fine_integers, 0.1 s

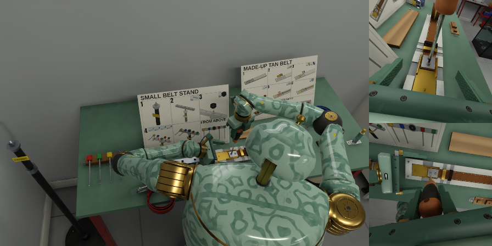R 431 55 184, 0 0 -100, 70 -72 0, 33. L 413 84 43, 35 -84 -42, -92 -38 0, 110. Base. Camera -340 147 1188, 61 11 -79, 21 -98 3
43147,5465,18414,29092,11852,15,3276,41273,8357,4255,18616,-12449,11930,10966,0,0,0

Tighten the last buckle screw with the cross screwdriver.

43118,5530,18491,25182,18776,23,12,41267,8363,4240,18617,-12446,11928,10966,-1,4,1
